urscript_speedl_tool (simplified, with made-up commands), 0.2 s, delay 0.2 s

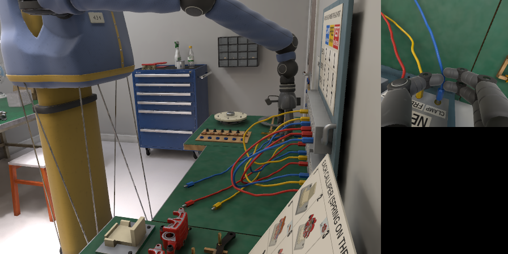R 362 408 1172, -1 99 -13, 11 13 99, 0, tips 0 -13 158, 15 7 160, -15 9 160. Base. Camera 499, -1 29 96, 100 5 0

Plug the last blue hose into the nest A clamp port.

speedl(in_tool([0.000, 0.000, 0.000, 0.00, 0.00, 0.00]), a=5)
rq_move(254)
set_thumb([0.000, 0.000, 0.000])
set_index([0.000, 0.000, 0.000])
set_middle([0.000, 0.000, 0.000])
set_base([0.000, 0.000, 0.00])
